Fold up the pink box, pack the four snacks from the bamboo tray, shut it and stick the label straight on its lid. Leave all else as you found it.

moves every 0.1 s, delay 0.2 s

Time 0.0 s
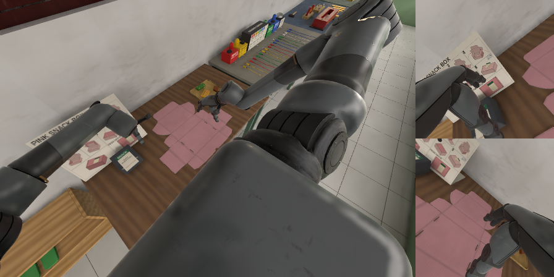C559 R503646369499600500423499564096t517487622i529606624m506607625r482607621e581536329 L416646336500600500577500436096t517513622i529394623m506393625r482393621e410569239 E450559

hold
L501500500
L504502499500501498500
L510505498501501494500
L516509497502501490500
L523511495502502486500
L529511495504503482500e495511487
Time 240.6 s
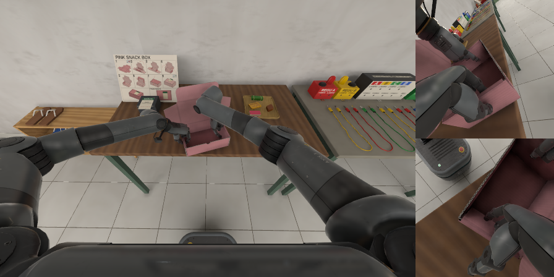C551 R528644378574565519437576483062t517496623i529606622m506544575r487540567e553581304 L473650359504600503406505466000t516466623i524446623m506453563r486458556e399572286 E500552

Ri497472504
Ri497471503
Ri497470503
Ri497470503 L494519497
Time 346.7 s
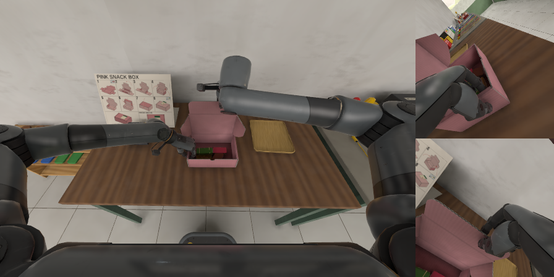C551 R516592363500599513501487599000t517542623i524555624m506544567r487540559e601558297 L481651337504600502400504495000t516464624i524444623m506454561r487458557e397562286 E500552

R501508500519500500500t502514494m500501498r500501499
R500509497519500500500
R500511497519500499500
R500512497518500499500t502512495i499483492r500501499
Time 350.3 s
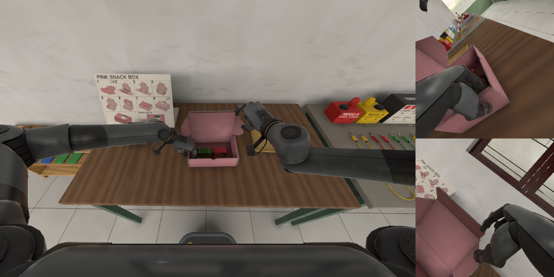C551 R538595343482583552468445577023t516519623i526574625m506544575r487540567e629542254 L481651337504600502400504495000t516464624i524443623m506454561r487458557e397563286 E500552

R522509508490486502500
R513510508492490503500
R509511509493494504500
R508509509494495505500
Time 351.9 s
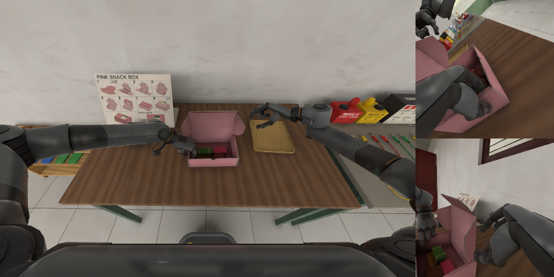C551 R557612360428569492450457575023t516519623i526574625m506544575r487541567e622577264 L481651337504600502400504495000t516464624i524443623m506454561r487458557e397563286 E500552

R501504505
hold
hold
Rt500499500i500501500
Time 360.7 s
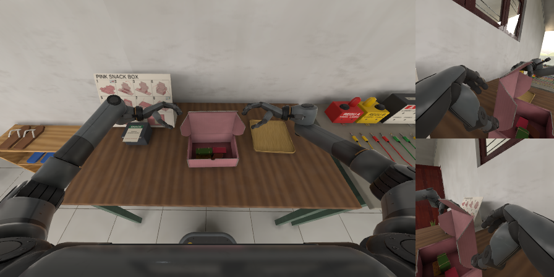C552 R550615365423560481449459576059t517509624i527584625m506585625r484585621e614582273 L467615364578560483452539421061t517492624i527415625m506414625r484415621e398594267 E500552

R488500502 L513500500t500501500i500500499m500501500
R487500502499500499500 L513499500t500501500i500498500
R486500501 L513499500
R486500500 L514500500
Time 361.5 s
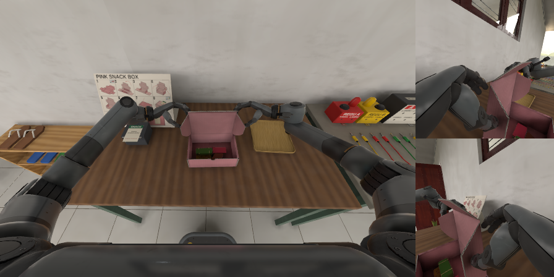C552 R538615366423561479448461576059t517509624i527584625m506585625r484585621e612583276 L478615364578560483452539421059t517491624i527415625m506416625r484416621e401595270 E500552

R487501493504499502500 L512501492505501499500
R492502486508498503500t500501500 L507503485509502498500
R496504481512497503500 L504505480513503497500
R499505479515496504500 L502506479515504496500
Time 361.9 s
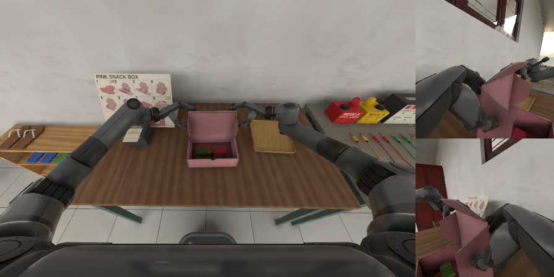C552 R533616363423560480448457573060t517508624i527584625m506585625r484585621e611585274 L484616361579560485452544424060t517491624i527415625m506416625r484416621e402598267 E500552

R499508479515495505500 L501508480515505496500
R500510480516495505500t501501500 L501510481516506496500t500500499
R500511482516494505500 L501511482516506497500
R499513482516493504500t501501500 L501512482516506497500
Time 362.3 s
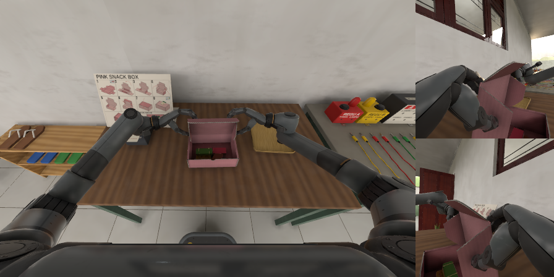C552 R532618356420559487447442561060t516509623i527585625m506585625r484585621e612590269 L485618354581559493451560437060t516491624i527415625m506416625r484416621e403603261 E500552

R499514483516493504500 L501513484516507497500t501500500i500501500
R500515484516492503500 L501515485516508497500
R500516485516492503500i500498500 L501516486515508498500
R500516487515492502500 L501516488515507499500e507505500
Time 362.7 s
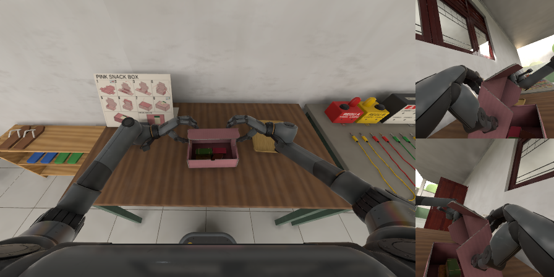C552 R532624348417556495446424537059t517509623i527585625m506585625r484585621e609598264 L485624346583556500449576461060t517492623i527415625m506416625r484416621e410611255 E500552

R499512491511494501500 L501511492511505500500t500499501e504502501
hold
hold
Rt500501501 L500500500
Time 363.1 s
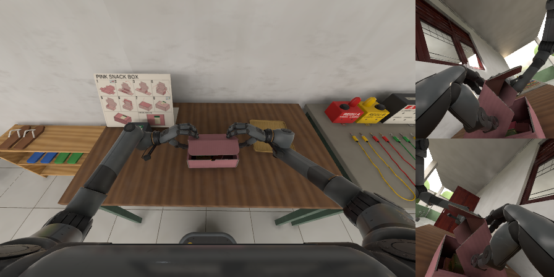C552 R532629344416555497446418517059t517509623i527585625m506585625r484585621e607600263 L485629342584554502447582479060t517492623i527416625m506416625r484416621e412613254 E500552

Lt500501500i500498500m500498500r500498500
R501501502i500498500 L491498500t500507500i501493500m500493500r499493500
R502503505t500499500 L480495501499500500500t500515500i501488500m500487500r499487500
R502505507t500502500m500499500r501494500 L475490501497497505500t501519498i501485500m500484500r499485500
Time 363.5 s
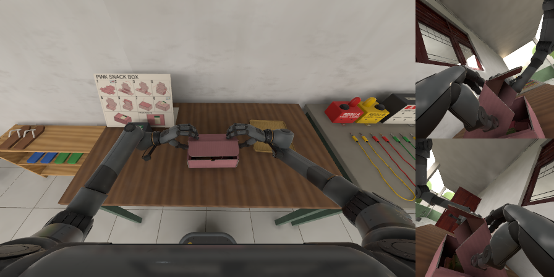C552 R532629344416555497446418517059t517509624i527585625m506585625r484585621e607600264 L485629342584555502447582480060t517491624i527415625m506415625r484415621e412613255 E500552

R501507506t500506500i500496500m500498500 L479484500496494511500t500514497i501487499m500486499r499487500
R501505503i500497500 L487482498496492515500t500507498i501492498r499491500
R501503500i500496500m500498500 L495483498496491516500i500497499m500496500
Rt499503499i500495500m500498499r500498500 L499484498496491516500
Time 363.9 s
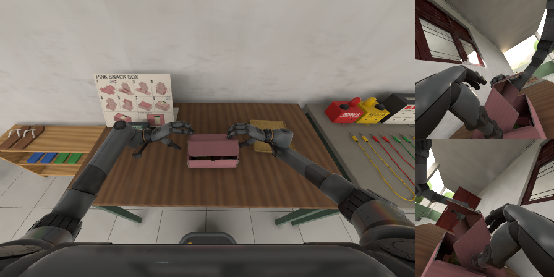C552 R533632346416555497446418517056t517512624i527585625m506583625r484580621e605601266 L476624342577563504440575473096t517511622i529396624m506396625r482397621e402607250 E500552

L501484498496492516500e472470499
Rm500498500r500498500 L501484498496492516500e473466503
Rt500501500m500499500 L501484498496491515500
Rt500499500i500496500 L501484499496491515500
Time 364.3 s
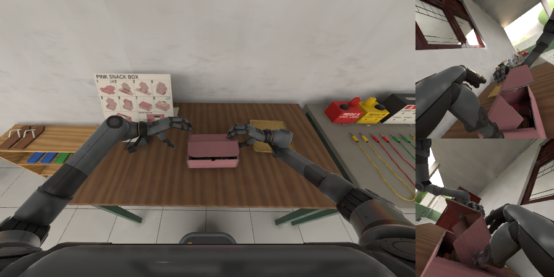C552 R533632346416555497446418517054t517513624i527585625m506581624r485578621e604601266 L475619342561579508429559462096t517513622i529396624m506394625r482394621e393599249 E500552

Rm500501500 L502485499496491516500
Rt500499500 L502485499496491516500
Ri500497500 L502486498496491516500
Rt500499500 L503488499495491516500
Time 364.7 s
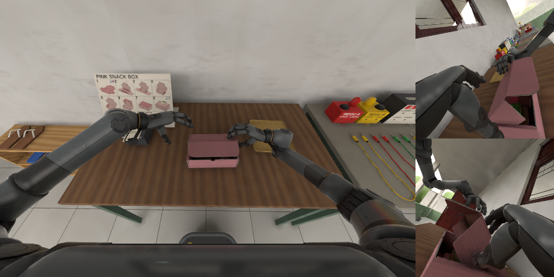C552 R534632346416555497446418517054t517512624i527585625m506580624r485577621e605601266 L474613341540591510423539449096t517513622i529396624m506394625r482394621e385584253 E500552

L505489500495490515500
L509492500494488513500
L514495500494486510500
L519499500493485508500
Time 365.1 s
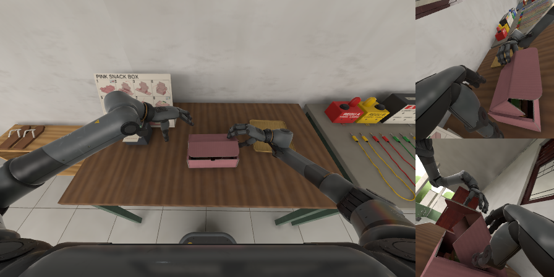C552 R534632346416555497446418517055t517512623i527585625m506581624r485577621e605601266 L475607340513599506425514435096t517513622i529396624m506394625r482394621e386578263 E500552

L522502500493484506500
L524505501493483504500
L524506501493483503500
L525506500493483503500
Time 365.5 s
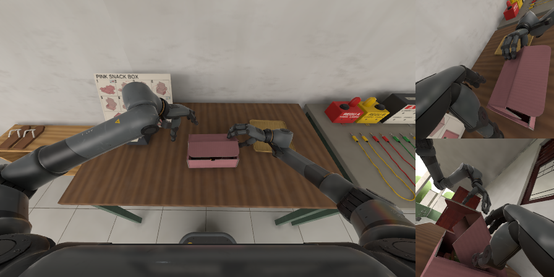C552 R533632346416555497445418517055t517511623i527585625m506581624r485577621e605601266 L483607340502600498442499419096t517513622i529396624m506394625r482394621e395581275 E500552

L525507500493483503500
L525507501493483503500
L524506501493483503500
L524506501493483503500
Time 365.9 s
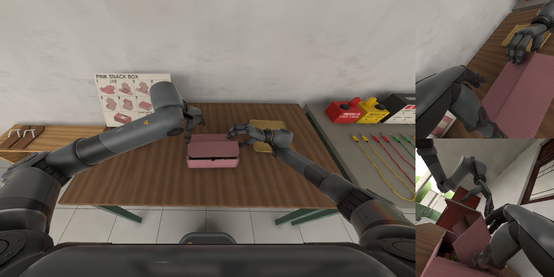C552 R534632346416555497445418517055t517511623i527585625m506581624r485577621e605601266 L492610340500599488462489408096t517513622i529396624m506394625r482394621e404584283 E500552

L524507500493483503500
L523511499493484503500
L522516498494485503500
L515520495496490502500
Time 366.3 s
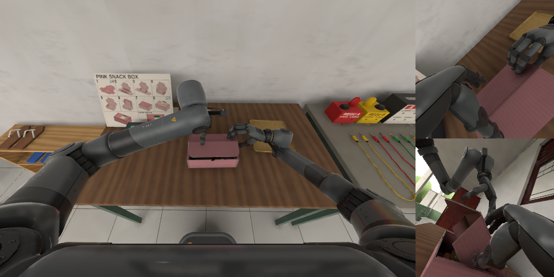C552 R533632346416555497445418517055t517511623i527585625m506581624r485577621e605601266 L502612340500597477487477403096t517513622i529396624m506394625r482394621e419586292 E500552

L507521493498496500500
L501516495
L499507498
hold
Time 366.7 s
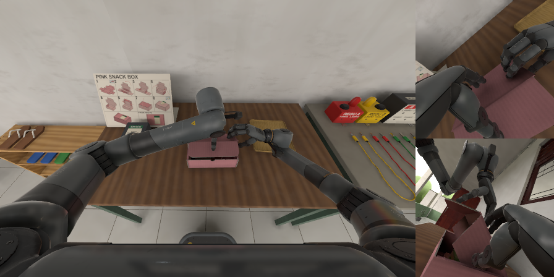C552 R533632346416555497446418517055t517511623i527585625m506581624r485577621e604601266 L509621338501596471503471404096t517513622i529396624m506394625r482394621e427590294 E500552

hold
L500500500
hold
hold
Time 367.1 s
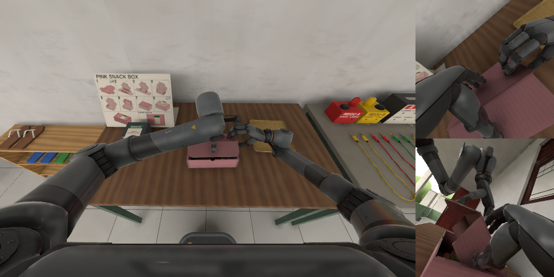C552 R533632346416555497446418517056t517511623i527585625m506581624r485577621e605601266 L509622338501596471502471404096t517513622i529396624m506394625r482394621e426590293 E500552

R499502500
R499505500
R499507500
R500508500
R500508500
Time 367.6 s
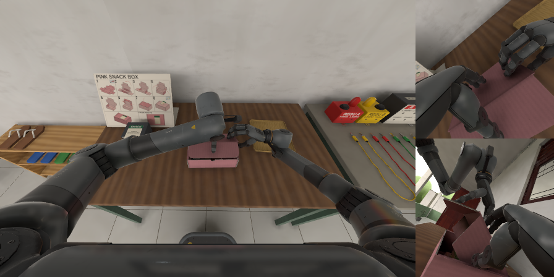C552 R533633346416555497446418517056t517511623i527585625m506581624r485577621e604601266 L509622338501596471502471404096t517513622i529396624m506394625r482394621e426590293 E500552

R499508500
hold
R498506500
R498506500
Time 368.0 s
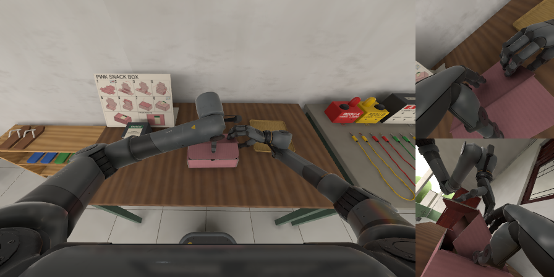C552 R534634346416555497446418517051t518516623i527586625m506581624r485577621e603602267 L509622338501596471502471404096t517513622i529396624m506394625r482394621e426590294 E500552

hold
hold
R498507500
R498508500
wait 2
R497508500
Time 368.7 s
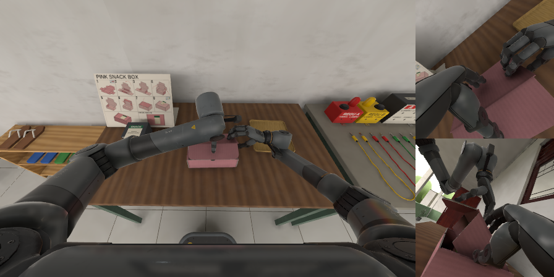C552 R534635347416555497446418517049t518518623i527587625m506581624r485577621e603602267 L509622338501596471502471404096t517513622i529396624m506394625r482394621e426590294 E500552

hold
hold
hold
R497508500
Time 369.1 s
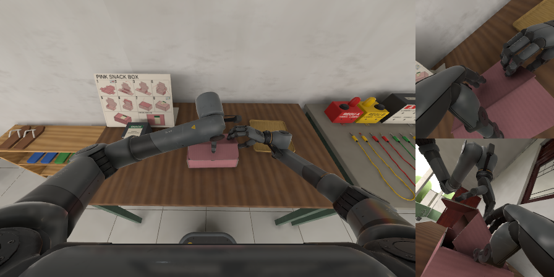C552 R534635347416555497446418517047t519520623i527587625m506581624r485577621e603602268 L509622338501596471502471404096t517513622i529396624m506394625r482394621e426590294 E500552

hold
hold
hold
R497508499
hold
hold
R497508500
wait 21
L500506500505500501500t500488502i499505501m500505500r500505500
L500510499510500501500t500483502i499511501m500511500r501511500
L500510499512500500500i499511500m500511500r501511500
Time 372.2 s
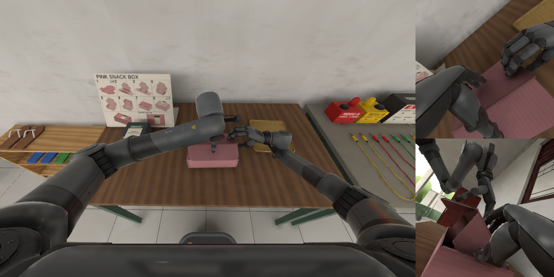C552 R534635347416555497445418517047t519521623i527587625m506581624r485577621e603602268 L509622338501596472502472404096t517512622i529396624m506394625r482394621e426590294 E500552

L500508500511500500500t500495500i499507499m500511500r501511500
R496508500 L499508501510500500500t500496500i500500499m500505500r500504500
R497509500 L499508503510500500500t500496500i500502500m500505500r500504500e494500497
L499508504509500501500t500490501m500499500r500504500
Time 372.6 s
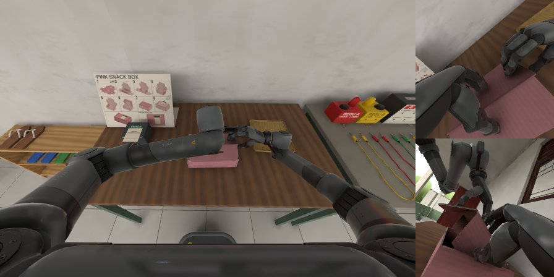C552 R534635347417555497445418517046t518521623i527585625m506581624r485577621e603602268 L509625338500599487502487401076t517500623i528409625m506406625r483407621e424592292 E500552

L499507506508500501500t500489501m500499500
Rt498488501 L499508507507500500500
R497508500 L499508508506500500500
R497509500 L498507509504500500500
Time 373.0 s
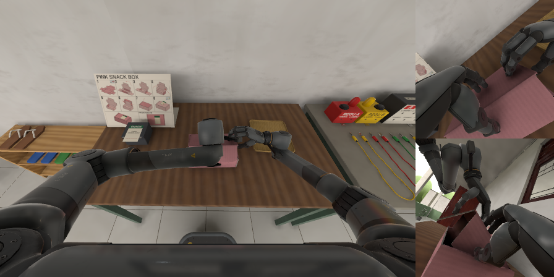C552 R534636347417555497445418516043t518523622i527584625m506581624r485577621e603602268 L509628339499600501502501400072t516498623i527411625m506408625r484412621e422593291 E500552

Ri500499500 L499506509503500500500
L499506509503499500500
R498508500 L500506508504499500500
R498509500 L500507505505500500500
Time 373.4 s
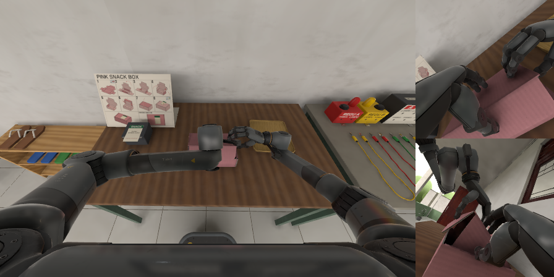C552 R534636347417555497445418516041t518524622i527583625m506581624r485577621e603602268 L509630341500600507502507400072t515498623i527411625m506408625r484412621e422593290 E500552

L499509502506500500500
L499510499508500500500t503490501i500501500
Rt499482502i500501500m500503501r499507500 L500511498510500500500t503489501i500502500m500501500
R498509500t498478502i500502500 L500510498510499500500t502489500i500502500
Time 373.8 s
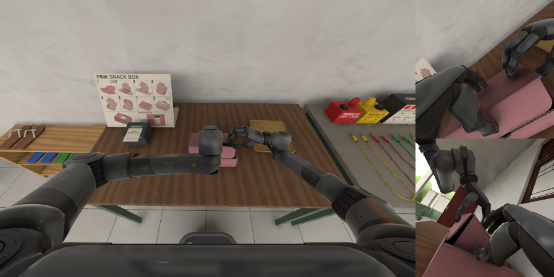C552 R534636347417555497445418516040t518525622i527583625m506581624r485577621e602602268 L509632342499599514502514401072t515498623i527411625m506408625r484412621e421594289 E500552

Rt498474501m500503500 L500510499508499500500t502488500i500502500
Rt498471501 L500509499505500500500t502486500i500504500m500503500r500502500
Rt498469500 L500508500503500500500t502502500i500498500m500502500r500499500
Rt498467499r500501500 Lt502505500r500498500e500499501
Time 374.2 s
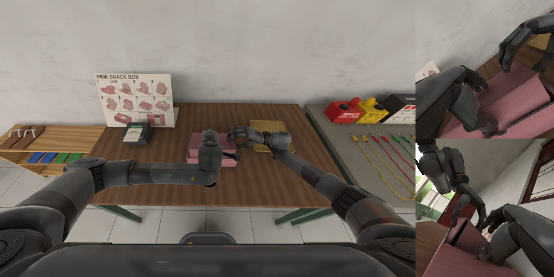C551 R534636347416555497445418516043t518525623i527584625m506584625r484584621e602602269 L509635340499597526502526403066t515493623i527413625m506409625r484412621e421596287 E500552

R498511500t498464497 L500504503t502506500
R499511500t497463496
R499511499t497461495 Lt501501500
R499512499t496461494 L500502502500500500500
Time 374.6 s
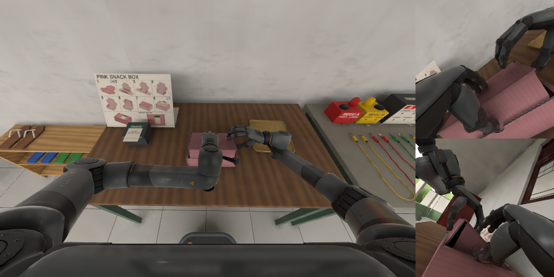C552 R534635347416555497446418516047t518521624i527584625m506585625r484584621e603602268 L509636339499596528502528404069t517497623i527411625m506411625r484411621e420596287 E500552

R500512499 Lt500499500
R500511499t497466494 Lt499496501m500501500r500504500
R501511499t497469495 Lt499492501i500502500m500502500r500505500
R501511499t498472495
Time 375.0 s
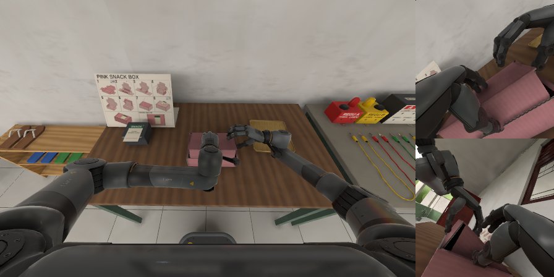C552 R533634347416555497446418516053t518515624i527584625m506585625r484585621e603602268 L509636339500596529502529404070t518497623i527411625m506411625r484411621e420596287 E500552

R501510499t498474496 Lt500493500i500502500m500503500
Rt499478497
Rt499481497
Rt500482497
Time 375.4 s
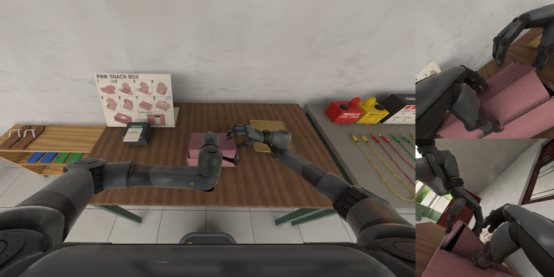C552 R533634347416555497446418516054t517514623i527584625m506585625r484585621e603602268 L509636339499596529502529404068t517496624i527411625m506410625r484415621e420596286 E500552

hold
hold
R502505500 L501497500495501500500t500495500m500502500
R502501500 L501493497491503500500t500498500i500501500m500501500
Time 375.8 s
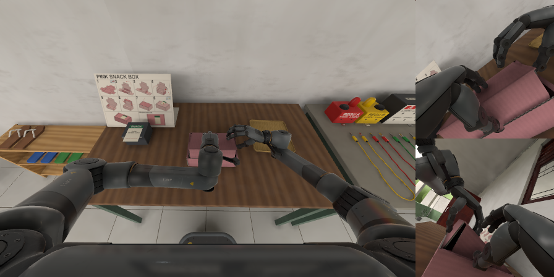C552 R533634347416555497445418516052t518516621i527584625m506585625r484585621e603602268 L509636339499596529502529404068t517495624i527412625m506410625r484415621e420596286 E500552

R503499499 L501492493491503500500t500501500i500499500m500499500r500499500
R504498499 L500493489492501500500t500504500i500498500m500497500r500498500
R507498499 L500496486493500500500t500509500i501493500m500493500r499488500
R510498500 L500499485493500500500t500513500i501488500m500488500r499486500
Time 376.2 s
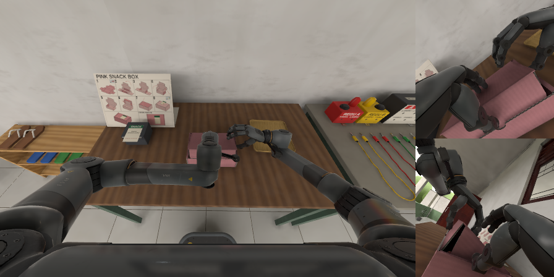C552 R534633346416555497445418516059t518509621i527584625m506585625r484585621e604601266 L509633336500598518499518402067t517494624i527411625m506411625r484415621e419595286 E500552

R513497500t499494500 L500501488493500501500t500515498i501486499m500485500r498482500
R516494500t499506503 L500503491494500501500i501490498m500488499
R519493500t500510503 L500505493495500500500i501493497m500492499
R521493500t500510502 L500506494495500500500m500495499
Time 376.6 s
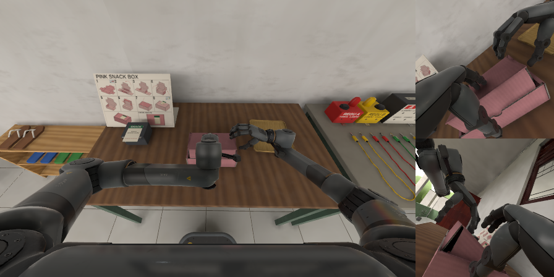C552 R537632346416555497445418517071t517498620i527584625m506585625r484585621e606600266 L509632330500600510499510400094t517507623i529398625m506397625r483400622e419596286 E500552

R520494500 L500507495495500500500t500501500i500498499m500498500e501499501
R517495500 L500508495495500500500m500500501
R511497500 L500509495496500500500i500502501m500502501
L500509495i500503502m500504501
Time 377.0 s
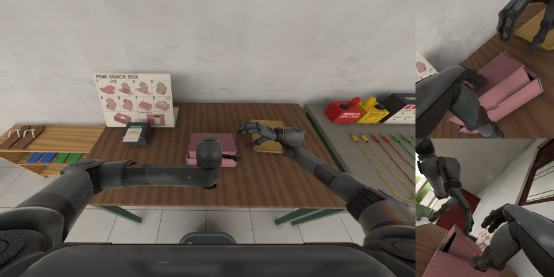C552 R546629346416555497446418517060t517508623i527584625m506585625r484585621e609598265 L509634328500600503500503400096t517512622i529391622m506388623r482393621e419596285 E500552

L500508497m500506502
L500506498m500507502
L500504499m500508502
Lm500508501
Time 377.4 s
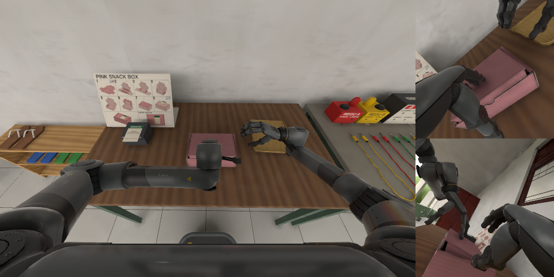C552 R548628346416555497446418517059t517509623i527584625m506585625r484585621e609597265 L509637326500600500499500400096t517513622i529393623m506387624r482393621e419597285 E500552

hold
Lm500506501
hold
Lm500505501
hold
L500503499
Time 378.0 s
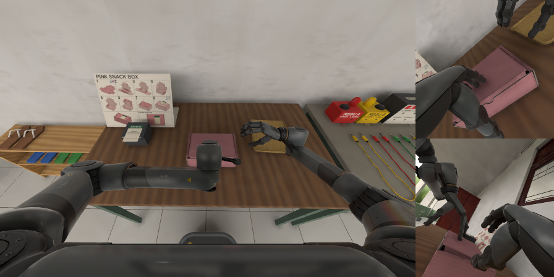C552 R548628346416555497446418517059t517509623i527584625m506585625r484585621e609597265 L509638326500600500499500400096t517512622i529393623m506393625r482393621e419597284 E500552

L500504499
L500504500
L500503500
L500503500
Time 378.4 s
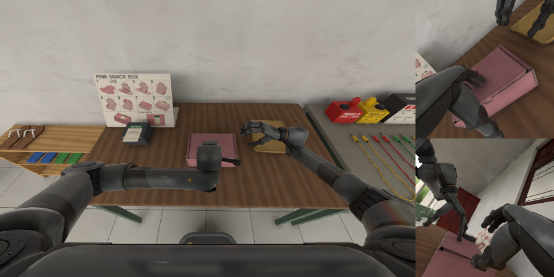C552 R548628346416555497446418517059t517509623i527584625m506585625r484585621e609597265 L509639325500600500499500400096t517512622i529393623m506394625r482393621e419597284 E500552

L500503500m500502500
hold
Lm500501500
hold
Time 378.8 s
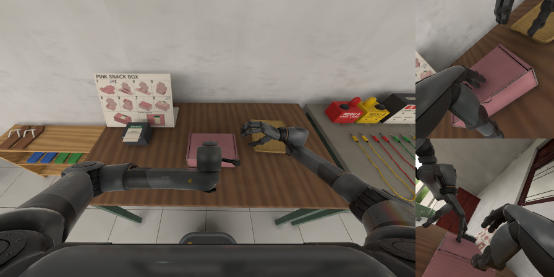C552 R548628346416555497446418517059t517509623i527584625m506585625r484585621e609597265 L509640326500600500500500400096t517513622i529393623m506395624r482393621e419598284 E500552

Lm500500501
L500502500
L500504500
L500506500m500499500
L500506500
L500507500
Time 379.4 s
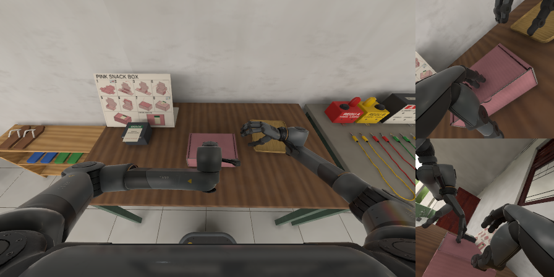C552 R548628346416555497446418517059t517509623i527584625m506585625r484585621e609597265 L509640326499600500500500400096t517513622i529393623m506395625r482393621e419598284 E500552

L500508500m500498500
L500508500
L500508501
hold
